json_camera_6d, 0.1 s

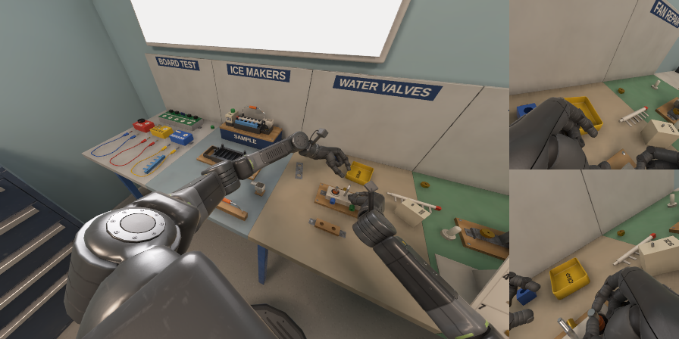R 373 92 635, -14 -14 98, 98 -15 12, 2, tips 17 34 106, 19 57 107, 6 45 65, -10 43 57, -22 41 52. L 345 5 658, 57 82 -5, -73 48 -48, 22, tips 15 -21 124, 15 -72 125, 7 -43 74, -10 -40 66, -22 -39 59. Base. Head 42 42. Camera 572, -3 -72 -69
{"right": {"position": [0.373, 0.092, 0.635], "rotation": [-0.126, -0.979, -0.157, 0.982, -0.146, 0.118], "gripper": 0.002, "thumb": [0.017, 0.034, 0.106], "index": [0.019, 0.057, 0.107], "middle": [0.006, 0.045, 0.065], "ring": [-0.010, 0.043, 0.057], "little": [-0.022, 0.041, 0.052]}, "left": {"position": [0.345, 0.005, 0.658], "rotation": [0.368, -0.308, -0.877, -0.733, 0.485, -0.477], "gripper": 0.022, "thumb": [0.015, -0.021, 0.124], "index": [0.015, -0.072, 0.125], "middle": [0.007, -0.043, 0.074], "ring": [-0.010, -0.040, 0.066], "little": [-0.022, -0.039, 0.059]}, "base": [0.000, 0.000, 0.000], "head": [0.741, 0.734]}

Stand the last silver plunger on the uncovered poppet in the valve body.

{"right": {"position": [0.373, 0.095, 0.637], "rotation": [-0.126, -0.979, -0.158, 0.982, -0.146, 0.118], "gripper": 0.000, "thumb": [0.017, 0.036, 0.105], "index": [0.020, 0.054, 0.105], "middle": [0.006, 0.045, 0.065], "ring": [-0.010, 0.043, 0.057], "little": [-0.022, 0.042, 0.052]}, "left": {"position": [0.345, 0.005, 0.658], "rotation": [0.368, -0.308, -0.877, -0.733, 0.485, -0.477], "gripper": 0.022, "thumb": [0.015, -0.021, 0.124], "index": [0.015, -0.072, 0.125], "middle": [0.007, -0.043, 0.074], "ring": [-0.010, -0.040, 0.066], "little": [-0.021, -0.039, 0.059]}, "base": [0.000, 0.000, 0.000], "head": [0.739, 0.734]}
